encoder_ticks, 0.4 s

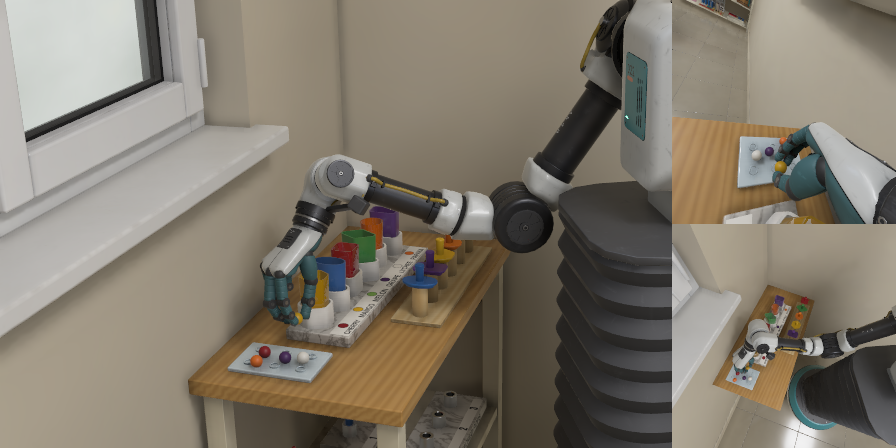R joints 28 2 86 27 -84 -27, 556 -159 75, -8 12 -99, 83 55 0, 13, tips 15 34 124, 24 61 125, 6 63 125, -10 41 60, -21 40 55. Torso joints 393. Base. Camera 576 1447 809, -5 -94 -34, -100 7 -5
2362,2069,3023,2356,1093,1737,13,15,34,124,24,61,125,6,63,125,-10,41,60,-21,40,55,393,0,0,2048

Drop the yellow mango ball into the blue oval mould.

2368,2194,3135,2512,971,1751,0,16,39,123,23,58,125,7,61,124,-10,41,60,-21,40,55,393,0,0,2048
